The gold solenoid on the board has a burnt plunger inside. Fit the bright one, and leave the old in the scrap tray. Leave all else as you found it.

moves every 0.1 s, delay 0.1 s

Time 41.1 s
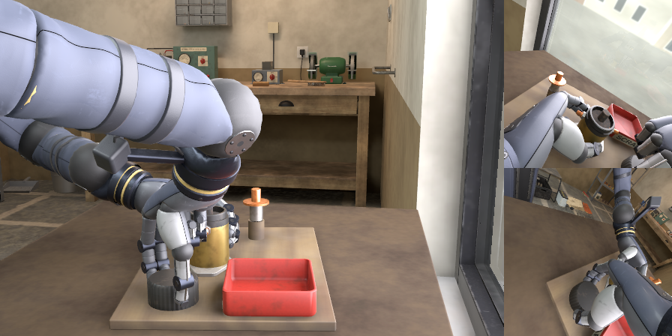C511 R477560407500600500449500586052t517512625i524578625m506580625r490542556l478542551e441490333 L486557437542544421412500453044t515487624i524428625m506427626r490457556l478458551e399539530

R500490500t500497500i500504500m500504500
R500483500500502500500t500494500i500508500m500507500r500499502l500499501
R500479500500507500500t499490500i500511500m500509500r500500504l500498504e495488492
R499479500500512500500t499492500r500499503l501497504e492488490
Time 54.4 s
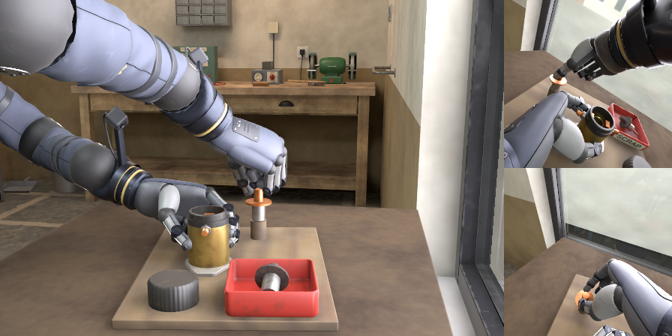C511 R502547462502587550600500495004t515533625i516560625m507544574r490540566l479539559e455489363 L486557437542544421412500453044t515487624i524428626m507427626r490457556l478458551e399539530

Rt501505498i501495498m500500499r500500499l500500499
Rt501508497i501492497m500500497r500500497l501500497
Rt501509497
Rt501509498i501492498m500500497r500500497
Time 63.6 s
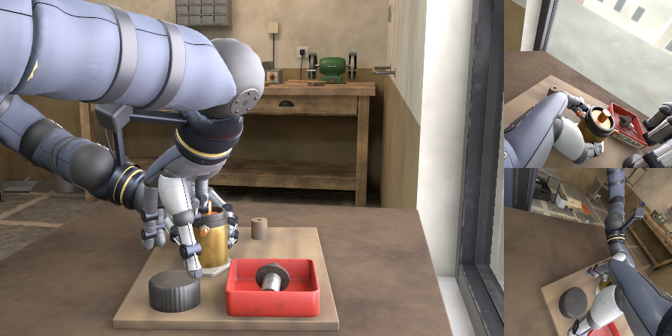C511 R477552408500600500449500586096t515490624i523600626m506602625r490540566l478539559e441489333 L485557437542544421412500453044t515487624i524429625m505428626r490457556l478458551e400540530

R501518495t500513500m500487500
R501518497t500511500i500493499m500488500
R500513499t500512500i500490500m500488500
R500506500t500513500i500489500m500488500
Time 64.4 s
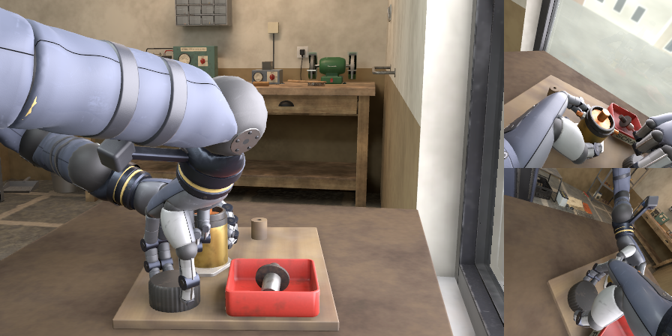C511 R478560406500600500449500586054t515511625i524579626m506580625r490540566l478539559e441493333 L485557437542544421412500453044t515487624i524429625m505428626r490457556l478458551e400540530

R500494500500497500500t501516498i499493499m500492498r500500497l501500497
R500487500500493500500t501522497i499490499m500490498
R500480500500488500500t501520497m500490498r500500497
R500474500500485500500t501521497i499489499m500488498r500500497l501500498e507488509
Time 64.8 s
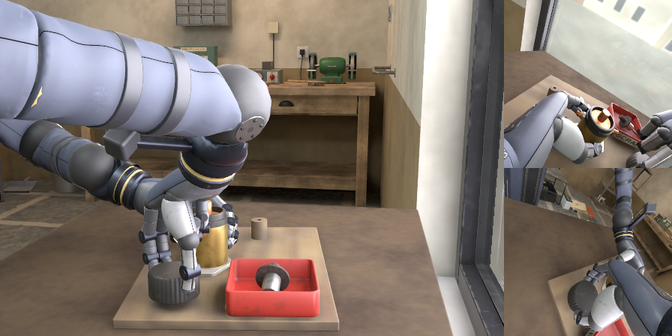C511 R478556406500600500443500582051t515513624i523579625m506578625r490540563l479539557e441492333 L485557437542544421412500453044t515487624i524429625m505428626r490457556l478458551e400540530

R500471502500483500500l501501498e508485511
R500472503500482500500r500500497l501501498
R501476505499481500500r500500497l500500498
R502478507499482500500
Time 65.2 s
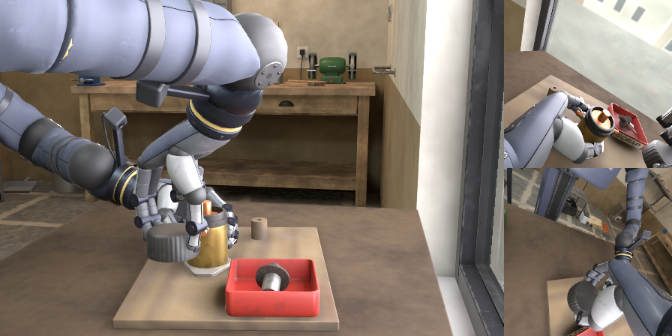C511 R478544407500600501423500564050t515513624i523578626m507578626r490540560l479540555e445487338 L485557437542544421412500453044t515487624i524429625m505428626r490457556l478458551e399540530

R502482510500482500500r500501497l500500498
R503485512500482500500
R504489514500482500500
R504491516499482500500r499501499l500501499e512492530
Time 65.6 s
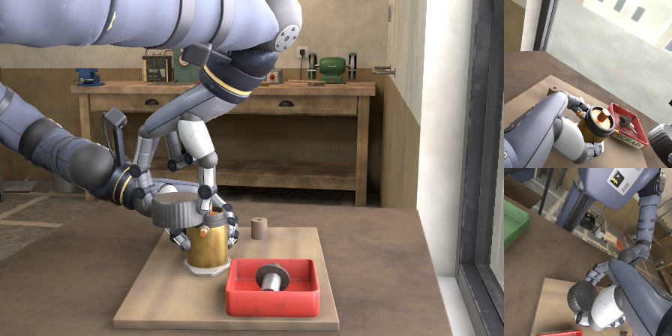C511 R479537411501600501409500541050t515513624i523578626m507578626r491540557l479540552e449485347 L485557437542544421412500453044t515487624i524429625m505428626r490457556l478458551e399540530

R504494518499481500500
R505495519500482500500
R505498520500482500500r500502499l500501499
R506499521500482500500
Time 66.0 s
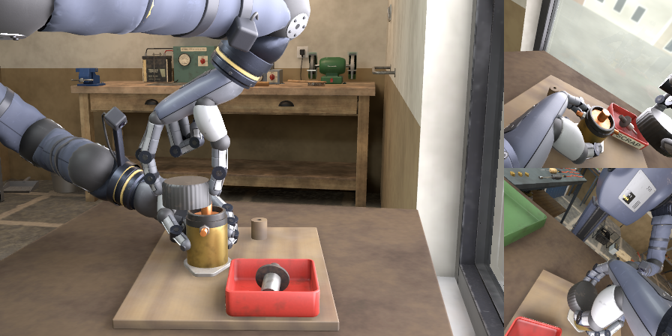C511 R481534419500600500401500514050t515513624i523578626m507578626r490541557l478541552e454483360 L486557437542544421412500453044t515487624i524429625m505428626r490457556l478458551e400540530

R506500523500482500500
R506500523500482500500e504492539
R505501522499482500500e501490538
R505501520499482499500e500493537
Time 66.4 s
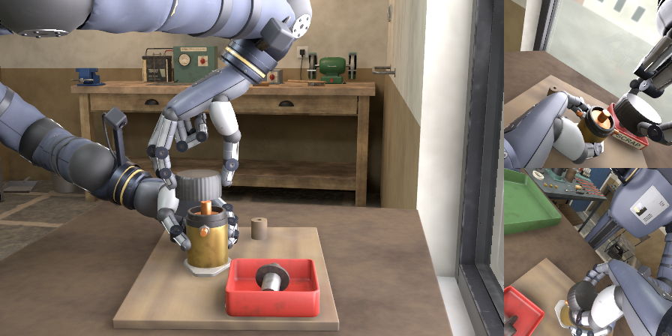C511 R483534429500600500401500487050t515513624i523578626m507578626r490543556l478542551e457482376 L486557437542544421412500453044t515487624i524429625m505428626r490457556l478458551e399540530

R504506517500482499500e499500531
R504509512500484500500e497501524
R502512506500487500500e498502515
R501511502500491500500e499504508
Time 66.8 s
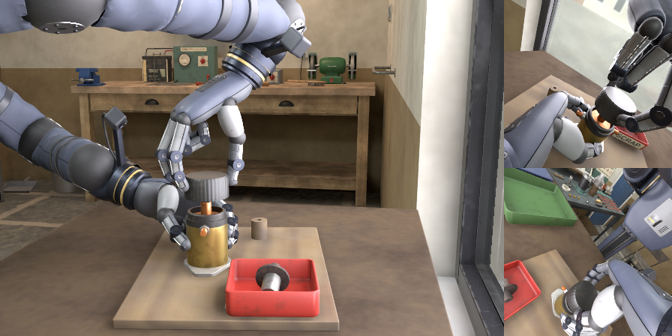C511 R485537435500600500407500462050t515513624i523578626m507578626r490543556l478542551e456480390 L485557437542544421412500453044t515487624i524429625m505428626r490457556l478458551e399540530

R500507500500495499500e501503503
Re501500500
hold
R500500500
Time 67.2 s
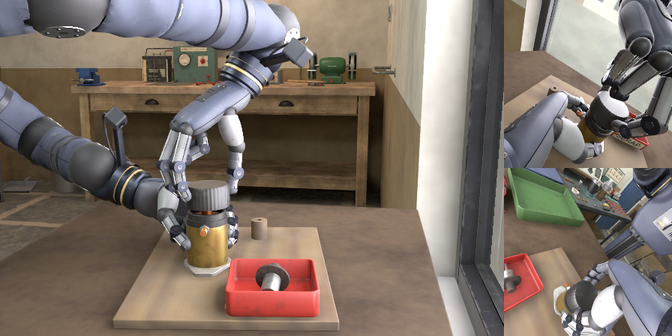C511 R485540436500600500410500456050t515513624i523578626m507578626r490543556l478542551e456481392 L486557437542544421412500453044t515487624i524429625m505428626r490457556l478458551e399539530

hold
R500502500
R499504500
R499505500
R499504500
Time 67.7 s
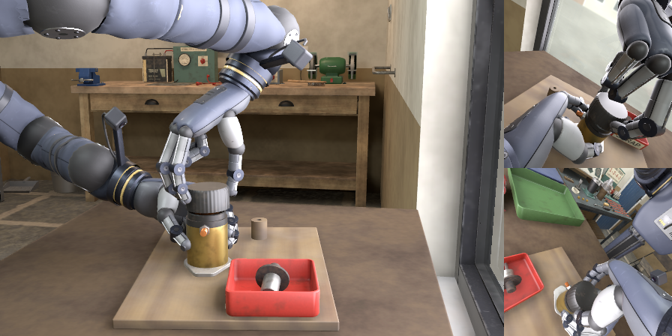C511 R485541436501600500410501456050t515513624i523578626m507578626r490543556l478542551e456482392 L486557437542544421412500453044t515487624i524429625m505428626r490457556l478458551e399539530

R500504500
R500503500500502500500
R500502500500511500500
R500502500500523500500 Lm500517494
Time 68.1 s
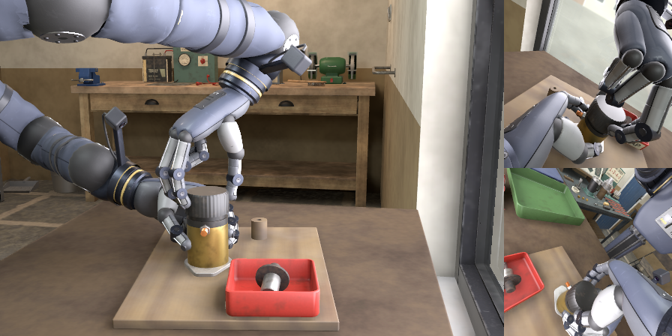C511 R485542436501600500410501457050t515513624i523578626m507577625r490543556l478542551e456483392 L486557437542544421412500453044t515487624i524428625m505427626r490457556l478458551e399539530

R500502500501538500500e502504477 Le500501500
R499502500501549500500
R500502500500555500500e500502452
R500502501500556501500
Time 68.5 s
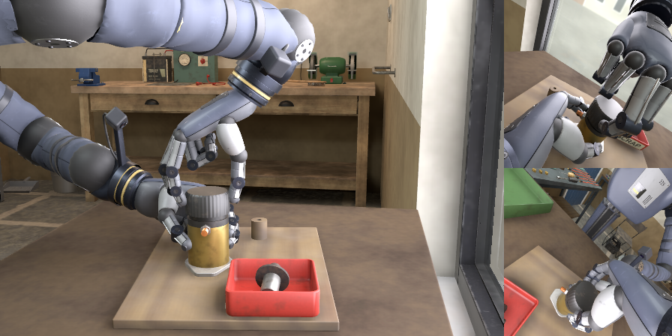C511 R485542436501600500400501507050t515513624i524577626m507577625r490543556l478542551e457484382 L486557437542544421412500453044t515487624i524428625m506427626r490457556l478458551e399539530

R500502501501556500500e492498443 Le499501500
R500502501501557500500
R500502501501557500500e485489448
R501502500501555500500
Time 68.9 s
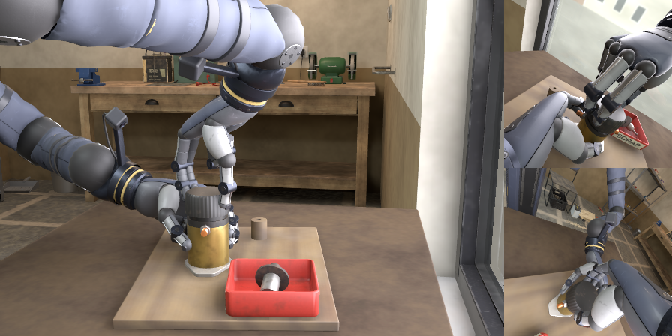C511 R485542436500600499438501578050t515513624i524577626m507577625r490543556l478542551e454483360 L486557437542544421412500453044t515487624i524428625m506427626r490457556l478458551e399539530

R500502500501550500500
R501502500500545500500e488472481
R501502501500540500500e491460495
R500501501501532500500
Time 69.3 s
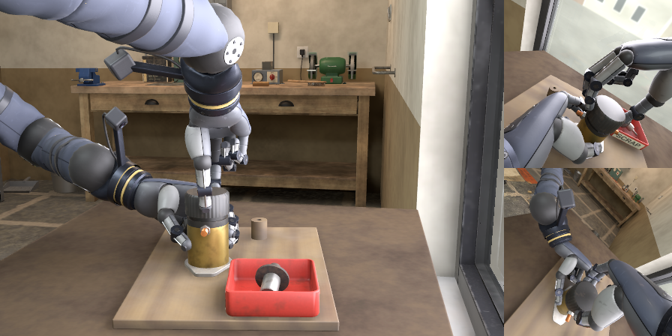C511 R485542436500600499508501600050t515513624i524577626m507577625r490543556l478542551e448474346 L486557437542544421412500453044t515487624i524428625m506427626r490457556l478458551e399540530

R500501500501527500500e495462512
R500502500500525500500
R500502500500524500500e497475514
R499502500500526500500e501499503
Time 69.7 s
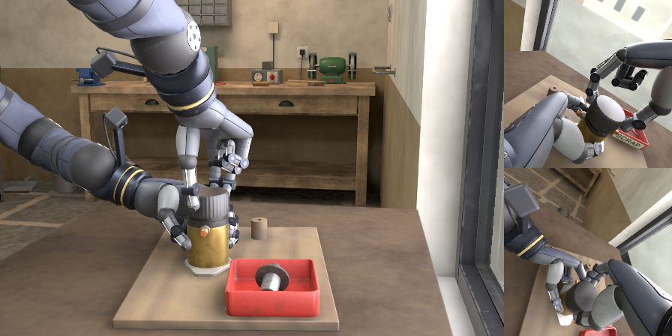C511 R485542436500600500549500587050t515512624i524577626m507577625r490543556l478542551e445457350 L486557437542544421412500453044t515487624i524428625m506427626r490457556l478458551e399540530

R500502499500529500500e504516495
R501502499500532500500t504522497m499489497e507520499
R501501500500535500500
R500502500500544500500
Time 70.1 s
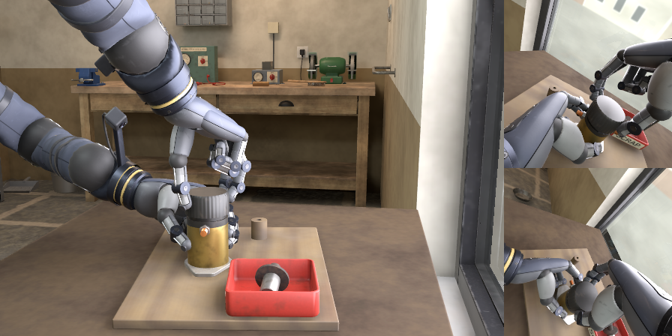C511 R486542436500600500580500560050t515513624i524577626m507577625r490543556l478542551e447460350 L486557437542544421412500453044t515487624i524428625m506427626r490457556l478458551e399540530

R500501500500552500500e513501538
R500501500499556500500
R500501500499556500500e511501550
R500501500499556500500
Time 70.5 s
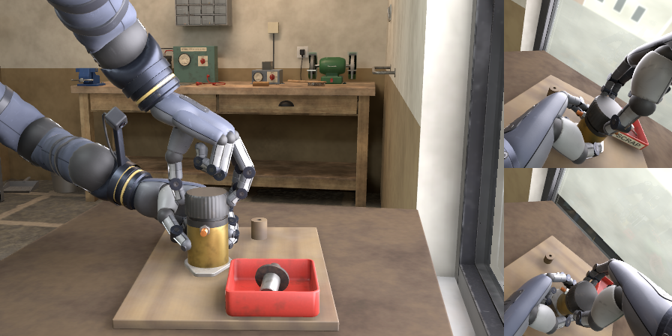C511 R486542436500600501600500492050t516512624i523577626m506577625r490543556l478542551e452462363 L486557437542544421412500453044t515487624i524428625m506427626r490457556l478458551e399540530

R500501499499556500500e507509546
R500501499500556500500t501522496m500490497
R499501500500552500500
R499501500499542500500e502514526
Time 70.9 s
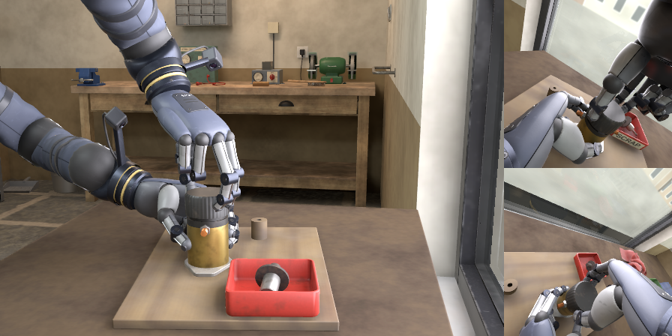C511 R486542435500600501562501421050t515512624i523577626m506577625r490543556l478542551e454465382 L486557437542544421412500453044t515487624i524428625m506427626r490457556l478458551e399540530

R499501500499529501500
R499500500500515501500
hold
hold
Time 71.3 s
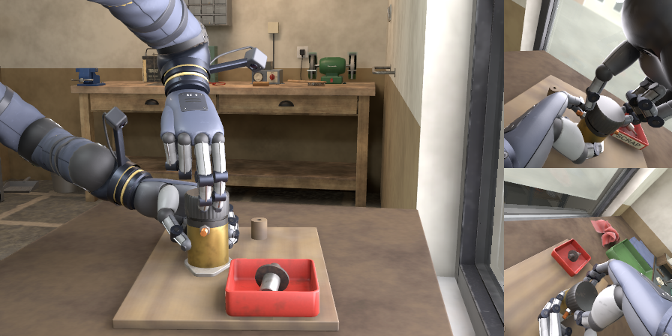C511 R485542435500600500521500402050t515513624i523577626m506577625r490543556l478542551e455470389 L486557437542544421412500453044t515487624i524428625m506427626r490457556l478458551e399540530

Rt501514499i500494499m500493499
Rt500503500i500499500m500498500
R500499500t500499500i500501500m500501500
R500499501500498500500t500498500i500502500m500502500
R500499501500489500500t500497500i500503500m500503500
R500499500500477500500t500495500i500506500m500506500r500500501l500500501
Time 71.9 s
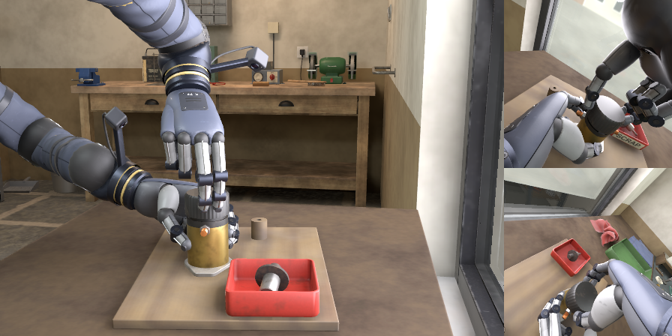C511 R485542435500600500522500402054t515511624i524579626m506579625r490543556l478542551e455470389 L486557437542544421412500453044t515487624i524428625m506427626r490457556l478458551e399540530

R500499499500462500500t500495500i500509500m500509500r500500503l500498504e498486480
R500500500500451499500i500507500r500499503l500499503
R500499500500446499500t500499500i500503500m500504500r500498507l501498505e495485463
R500499500500445500500r500499504l500500503
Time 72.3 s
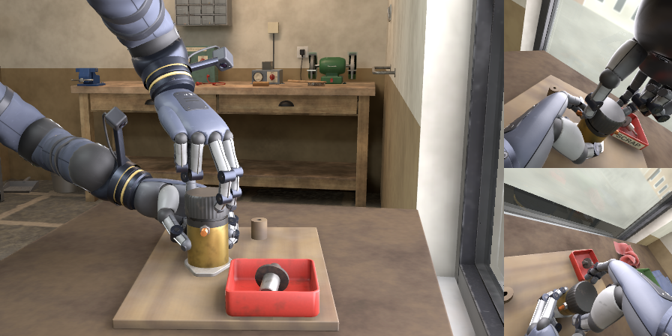C511 R486542435500600500568500427067t515506624i524588626m506587625r490542558l478540554e454465381 L486557437542544421412500453044t515487624i524428625m506427626r490457556l478458551e399540530

R500500500500445500500r500500504l500500503e492493454
R500500500500445500500r500500502l500500502
R500500500500445500500r500500502e488502454
R500500500501447500500r500500502 Lt504466491i498516496m500518493
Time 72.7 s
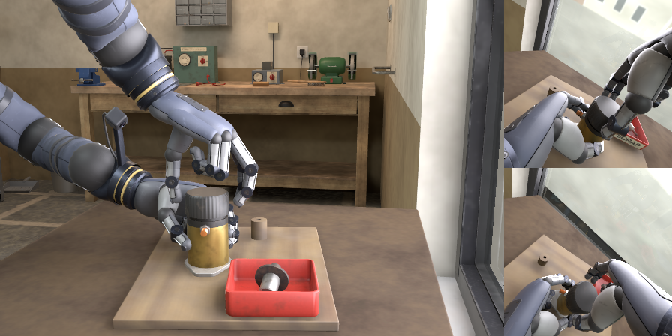C511 R486542436500600500600500501068t515506624i524588626m506588625r490541563l478540557e451462362 L486557437542544421412500453044t515487624i524428625m506427626r490457556l478458551e399540530

R500500500501455500500r500500502l501500501e488498470
R500499500500463500500r500499501e491491486
R500499501500467501500r500499501
R501499500501470500500l500499501
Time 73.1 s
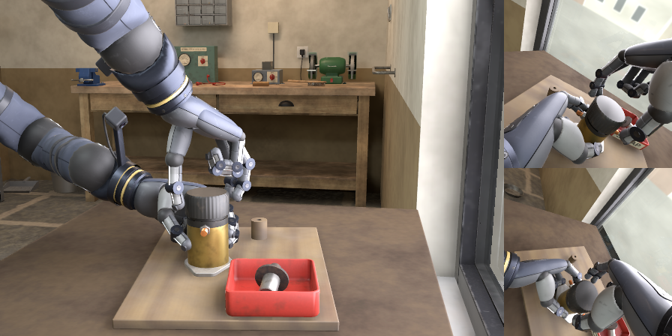C511 R485542436500600499577500564068t515506624i524588626m506588625r490541566l479540559e446460349 L486557437542544421412500453044t515487624i524428625m506427626r490457556l478458551e399540530

R502500499501472500500e500514490
R501500499500472500500
R500500500500472500500
R499500501500469499500
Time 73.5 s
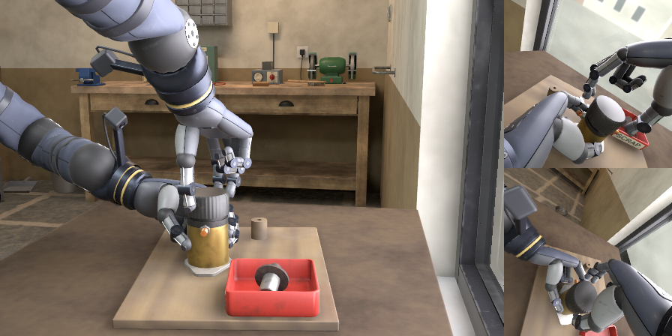C511 R486542436500600500543500590068t515506624i524588626m506588625r490540566l479539560e446465346 L486557437542544421412500453044t515487624i524428625m507427626r490457556l478458551e399540530

R499500500500465500500
R499500500500462500500
R499500500500456500500
R500501500500449500500e515519535
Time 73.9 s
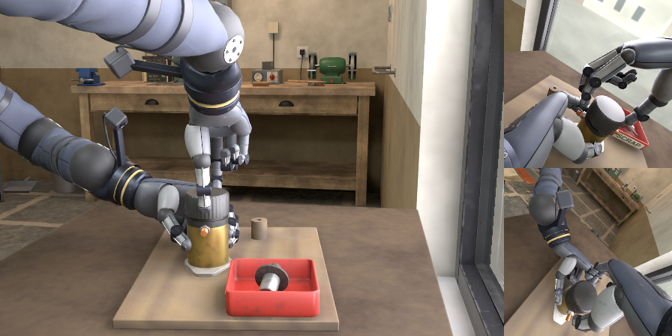C511 R485542436500600500494500600068t515506624i524588626m506588625r490540566l479539560e449478346 L486557437542544421412500453044t515487624i524428625m507427626r490457556l478458551e399540530

R500501500500445500500
R499500501500445499500e514507551
R499500500500445499500
R500500499499444499500e507499558
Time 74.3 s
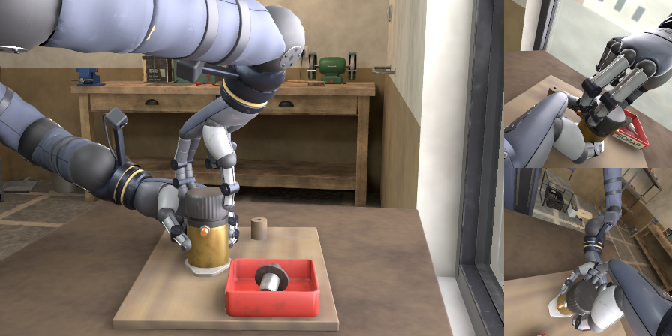C511 R485542436500600501425500566068t515506624i524588626m506588625r490540566l479539560e455485364 L486557437542544421412500453044t515487624i524428625m507427626r490457556l478458551e399540530

R500500499498444499500
R500499500498445499500
R500500499499453499500e498493535
R500500499499464499500
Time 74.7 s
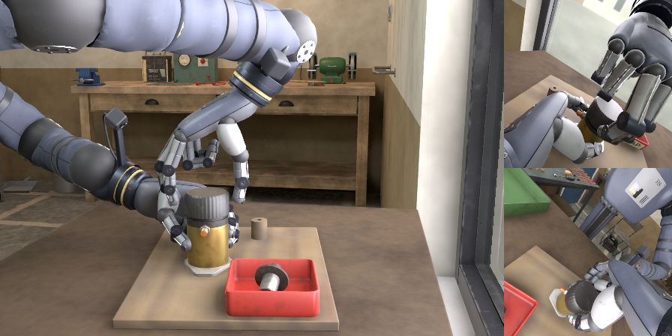C511 R485542436500600501400500490068t515506624i524588626m506588625r490540566l479539560e457485386 L486557437542544421412500453044t515487624i524428625m507427626r490457556l478458551e399540530

R501499499498479499500
R500500500499492499500
R501500499
hold
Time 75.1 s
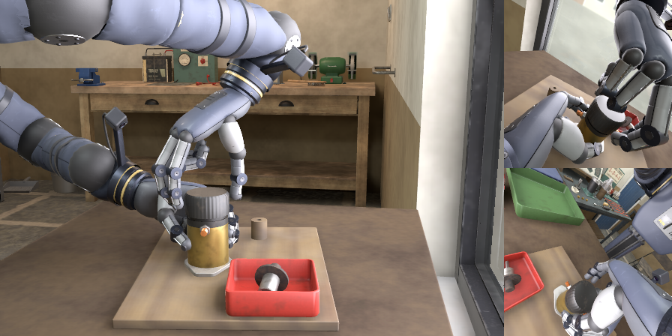C511 R485542436500600500410500456068t515506624i524588626m506588625r490540566l479539560e456483392 L486557437542544421412500453044t515487624i524428625m507427626r490457556l478458551e399540530

hold
hold
Rt500506500i500495500m500494500
R499501500t500512500i500489500m500488500
Rt500512500i500489500m500488500
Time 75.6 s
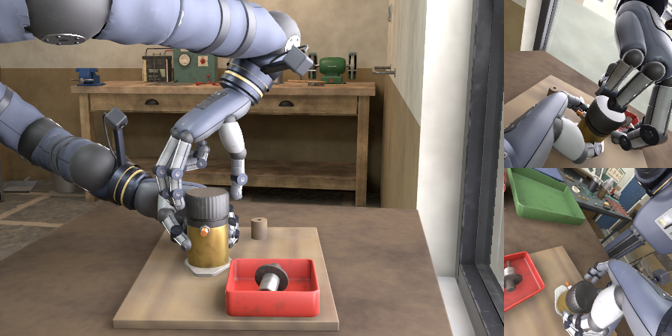C511 R485542436500600500410501457063t515508624i524586626m506586625r490540566l479539560e456483392 L486557437542544421412500453044t515487624i524428625m507427626r490457556l478458551e399540530

R500501500500502500500t500502500i500500499m500499500
R500501500500511500500t501508499i500501499m500499499r500500498l500501499
R500501500500523500500t501515498i499497499m500495498r500500497l501500497
R500501499500537500500t502519497i499493500m500492498
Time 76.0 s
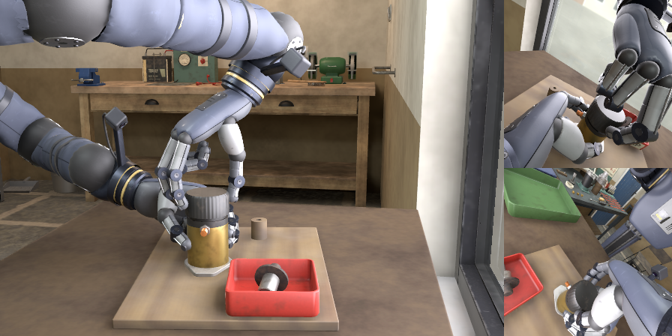C511 R485542436501600500406501467053t514513624i524581625m506580625r490540565l478539559e456484391 L486557437542544421412500453044t515487624i524428625m507427626r490457556l478458551e399540530

R499500499500549500500i499493500r500500497l501501497e502503463 Le501500500
R499500499500555501500t502521497i499489499m500489498r500500497l501501497
R499500500501556501500e497500446
R499500500501556500500t503521497r500500497l500500498
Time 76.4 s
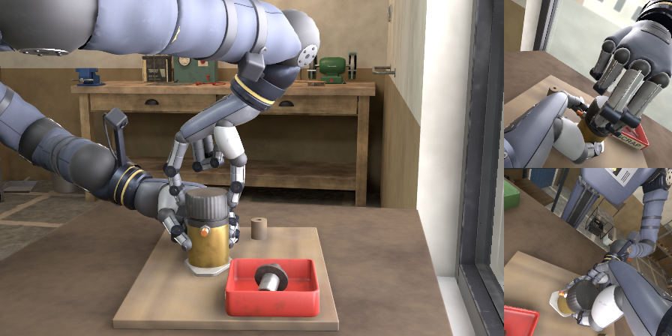C511 R485543436500600500407500538050t514515624i524580625m506579625r490540561l479540555e457485377 L486557437542544421412500453044t515487624i524428625m507427626r490457556l478458551e399540530

R499500500501556500500r500500497l500500498e488494443 Le500500500
R500500500501556500500
R500500501501555500500r500501498l500501498e484486456
R500500501501549500500
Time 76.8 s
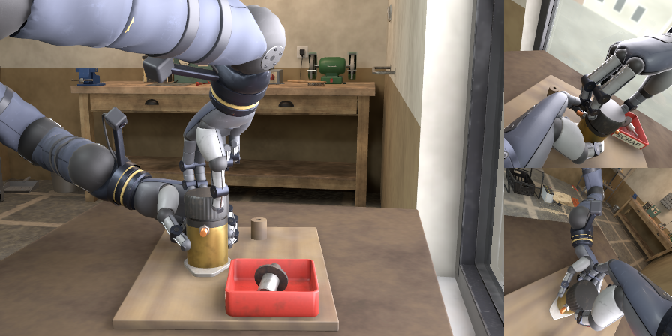C511 R485543436500600499465501594050t515514624i524580625m506579625r491540558l479540553e452483354 L485557437542544421412500453044t515487624i524428625m507427626r490457556l478458551e399540530

R500500501501542500500e489471482
R500500501501538500500i499491499m500491498r499501499l500501499
R500500501501533500500e494464502
R500500501500529500500
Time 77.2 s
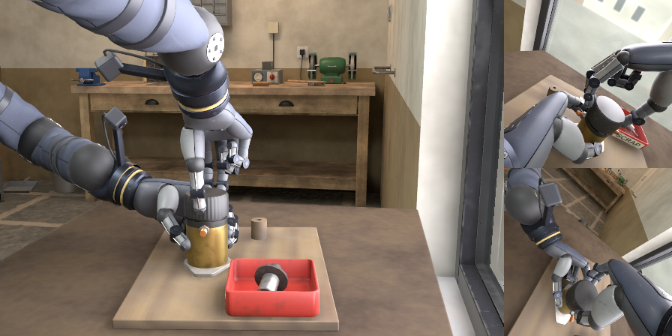C511 R485543435500600500526500597050t515514624i524579625m506578625r490541557l479541552e447471345 L485557437542544421412500453044t515487624i524428625m507427626r490457556l478458551e399540530

R500500501500527500500r500501499e497476508
R500500501500527500500e499495501
R500500501500531500500e502505501
R500500500500535500500
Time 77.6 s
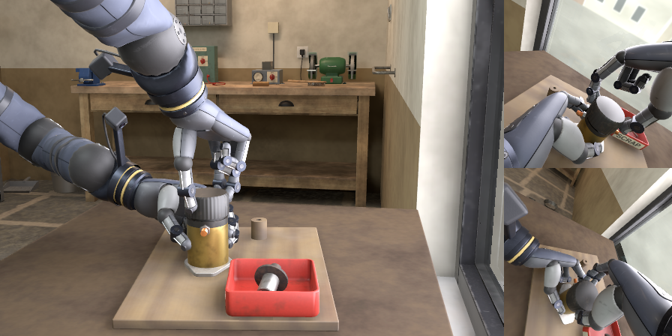C511 R485543435500600499562501578050t514514624i524579625m506579625r490542556l478542551e446462347 L486557437542544421412500453044t515487624i524428625m507427626r490457556l478458551e399540530

R500500501501537500500
R501500501501544500500e510502523
R501500501500552500500
R501500501499556500500e515501545
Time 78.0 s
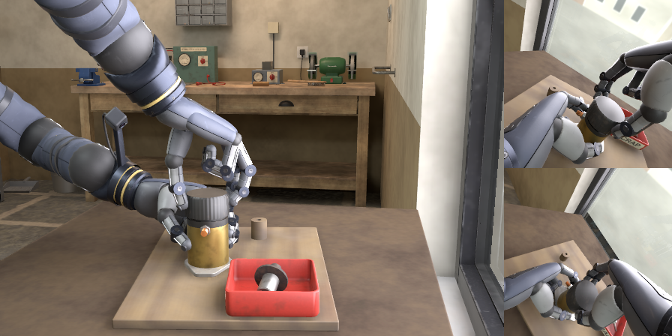C511 R485543435499600501596500529050t514514624i524579625m506579625r490542556l478542551e448463352 L486557437542544421412500453044t515487624i524428625m507427626r490457556l478458551e399540530

R501500501499556500500e513501549
R501500501499556500500
R500500500499556500500e508509547
R500500500499557500500
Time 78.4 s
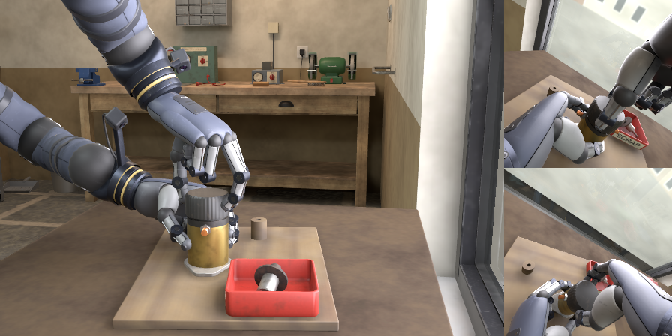C511 R485543435500600501586501450050t513514624i524579625m506579625r490542556l478542551e454464371 L486557437542544421412500453044t516487624i524428625m507427626r490457556l478458551e399540530

R500500500499555500500t505521496r500501499e504516538
R500500500499546501500
R500500499499534501500
R499501499500519501500
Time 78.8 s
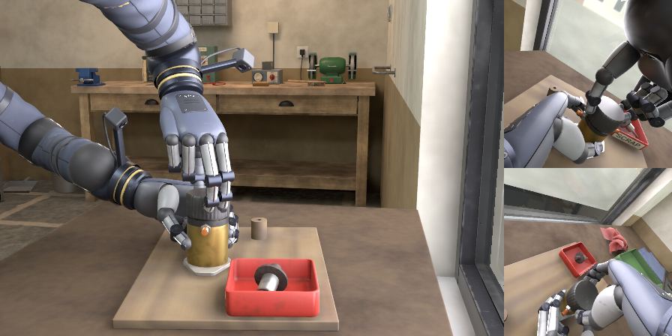C511 R485543436501600500531500405050t514514624i524579625m506579625r490543556l478542551e455470386 L486557437542544421412500453044t517487624i524428625m506428626r490457556l478458551e399540530

hold
hold
hold
R500500500t502512499i499495500m500495499
R500499500t500501500i500499500m500499500
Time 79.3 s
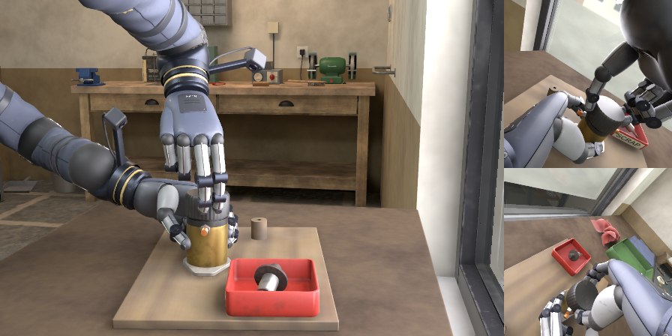C511 R485543436501600501522500402050t514514624i524580625m506579625r490543556l478542551e456472388 L485557437542544421412500453044t517487624i524428625m506428626r490457556l478458551e399540530

Rt500499500i500501500m500501500
R500499499500499501500t500498500i500503500m500503500
R500499500500489500500t501497500i500504500m500504500e499493496
R500499500500477500500t501493500i500507500m500507500r500499502l500499501 Lt501465491m499517494
R500499500499463500500t501493500r500498504l501498503
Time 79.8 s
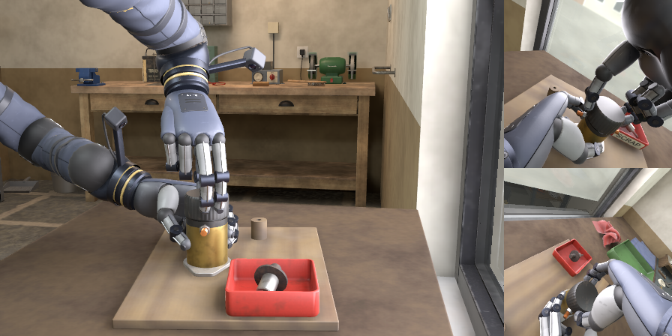C511 R486542435501600501528500404056t514511624i524582625m506582625r490543556l478542551e455471387 L485557437542544421412500453044t516487624i524429625m506428626r490457556l478458551e399540530

R500499500500451500500t501495500l501498505e497485470
R500500500500446500500t500499500r500499506
R500500500500445500500r500499505e494489458
R500500500500445500500t500501500r500500504l500500502
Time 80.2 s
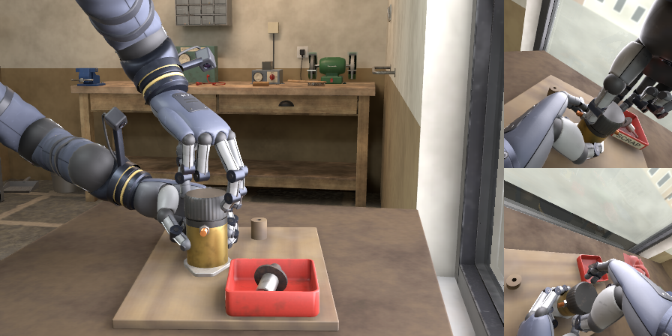C511 R486542436500600500582500442068t515505624i524588625m506587625r490541560l479540555e454465376 L485557437542544421412500453044t515487624i524429625m506428626r490457556l478458551e399540530

R499500500500445500500e489497452
R499500500500445500500r500500502l500500502
R500500500500447500500l500500502e486501458
R501500500501455500500
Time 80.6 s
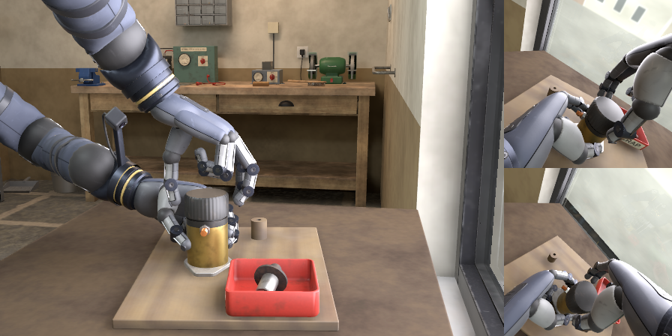C511 R485542436500600499598500521067t515506624i524588625m506587625r490541564l479539557e450464356 L486557437542544421412500453044t515487624i524429625m506428626r490457556l478458551e399540530

R500500500501463501500e491493484
R500500500500467501500r500500501l500500501
R501499501500469500500
R502499500501471500500e500514491
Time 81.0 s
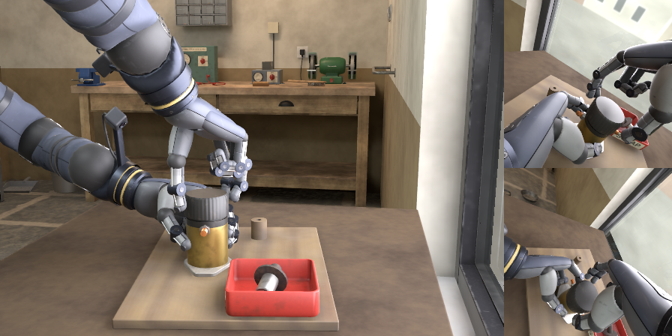C511 R485542436500600499568501573067t515506624i524588625m506587625r490540566l479539559e446462348 L486557437542544421412500453044t515487624i524429625m506428626r490457556l478458551e399540530

R501500499501472500500
R500500499500472499500
R500500500500468499500
R500500501500464500500
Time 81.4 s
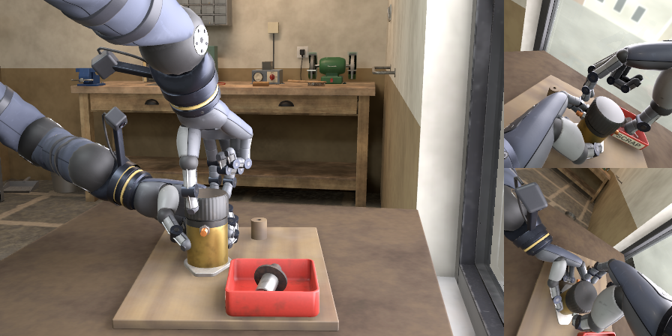C511 R485542436500600500532500595067t515506624i524588625m506587625r490540566l478539560e447469344 L486557437542544421412500453044t515487624i524429625m506428626r490457556l478458551e399540530

R499500500500462500500
R499500500500456500500
R499501500500449500500e515516536
R499501501500445500500
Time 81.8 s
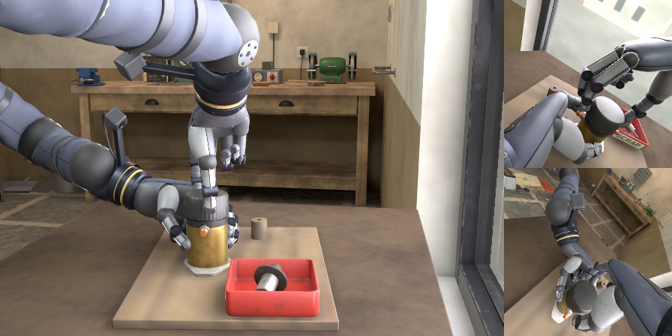C511 R485542436500600500475500597067t515506624i524588625m506587625r490540566l478539560e450482349 L486557437542544421412500453044t515487624i524429625m506428626r490457556l478458551e399540530

R500499501500444499500
R500500500499444499500e512503558
R500500499499444499500
R500500500499444499500e503497554
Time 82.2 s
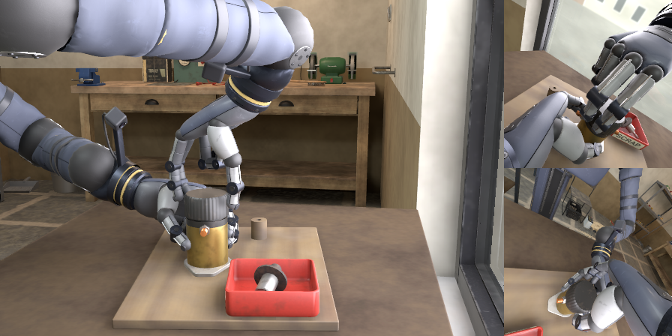C511 R485542436500600501412500548067t515506624i524588625m506587625r490540566l478539560e456486370 L486557437542544421412500453044t515487624i524429625m506428626r490457556l478458551e399540530

R500501499498445499500
R501499499498454499500
R501499499498466499500e498493523
R501500499499481499500
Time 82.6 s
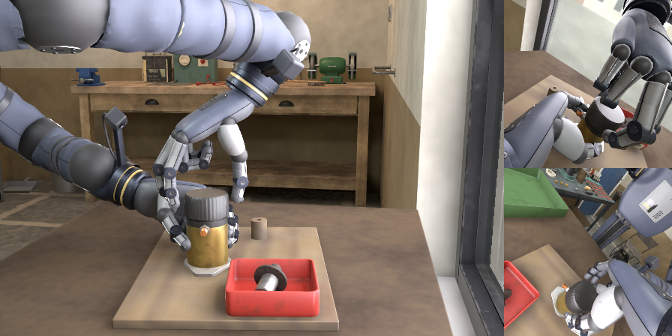C511 R485542436499600501404500473067t515506624i524588625m506587625r490540566l478539560e456485389 L486557437542544421412500453044t515487624i524429625m506428626r490457556l478458551e399540530

R500500499499493499500
R500500499
hold
R500500500500500500500t500503500i500497500m500498500
